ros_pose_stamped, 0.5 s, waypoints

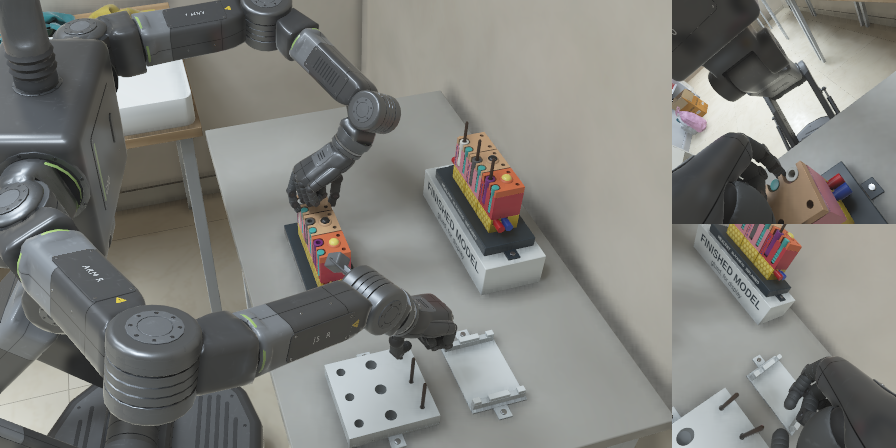R 546 -263 124, 0 1 -100, 85 53 1, 10, tips 17 29 107, 18 65 107, 6 43 74, -10 40 66, -22 39 60. L 409 84 122, -1 1 -100, 98 19 -1, 31, tips 15 -16 124, 15 -80 125, 6 -45 63, -10 -43 56, -22 -42 51. Base. Camera 381 -965 1037, 5 73 -68, 100 -7 -1
right_pose: {position: {x: 0.5462, y: -0.2630, z: 0.1243}, orientation: {x: -0.484, y: -0.875, z: -0.007, w: 0.001}}
right_gripper: {position: 0.0103}
right_thumb: {thumb_x: 0.0173, thumb_y: 0.0290, thumb_z: 0.1065}
right_index: {index_x: 0.0176, index_y: 0.0653, index_z: 0.1075}
right_middle: {middle_x: 0.0063, middle_y: 0.0434, middle_z: 0.0739}
right_ring: {ring_x: -0.0099, ring_y: 0.0402, ring_z: 0.0661}
right_little: {little_x: -0.0216, little_y: 0.0390, little_z: 0.0599}
left_pose: {position: {x: 0.4088, y: 0.0842, z: 0.1216}, orientation: {x: -0.636, y: -0.771, z: -0.001, w: 0.006}}
left_gripper: {position: 0.0313}
left_thumb: {thumb_x: 0.0145, thumb_y: -0.0158, thumb_z: 0.1240}
left_index: {index_x: 0.0147, index_y: -0.0795, index_z: 0.1245}
left_middle: {middle_x: 0.0061, middle_y: -0.0447, middle_z: 0.0626}
left_ring: {ring_x: -0.0103, ring_y: -0.0431, ring_z: 0.0561}
left_little: {little_x: -0.0216, little_y: -0.0418, little_z: 0.0512}
base: {forward: 0.0000, left: 0.0000, turn_left: 0.000}

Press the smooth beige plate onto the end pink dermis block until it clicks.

right_pose: {position: {x: 0.5464, y: -0.2630, z: 0.1242}, orientation: {x: -0.484, y: -0.875, z: -0.007, w: 0.002}}
right_gripper: {position: 0.0101}
right_thumb: {thumb_x: 0.0173, thumb_y: 0.0289, thumb_z: 0.1066}
right_index: {index_x: 0.0170, index_y: 0.0653, index_z: 0.1077}
right_middle: {middle_x: 0.0062, middle_y: 0.0432, middle_z: 0.0737}
right_ring: {ring_x: -0.0099, ring_y: 0.0403, ring_z: 0.0662}
right_little: {little_x: -0.0210, little_y: 0.0390, little_z: 0.0593}
left_pose: {position: {x: 0.4068, y: 0.0846, z: 0.1039}, orientation: {x: -0.637, y: -0.771, z: 0.000, w: 0.009}}
left_gripper: {position: 0.0162}
left_thumb: {thumb_x: 0.0205, thumb_y: -0.0638, thumb_z: 0.1050}
left_index: {index_x: 0.0225, index_y: -0.0281, index_z: 0.1031}
left_middle: {middle_x: 0.0061, middle_y: -0.0447, middle_z: 0.0625}
left_ring: {ring_x: -0.0104, ring_y: -0.0432, ring_z: 0.0555}
left_little: {little_x: -0.0215, little_y: -0.0413, little_z: 0.0507}
base: {forward: -0.0001, left: 0.0000, turn_left: 0.000}
